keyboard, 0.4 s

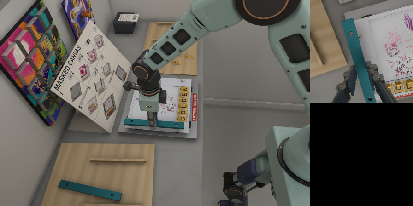R -48 704 468, 0 100 -1, 12 1 99, 25. Base. Camera 799, -5 78 62, 100 6 0

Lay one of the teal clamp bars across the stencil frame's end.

> d8 f3 w10 e1 x8
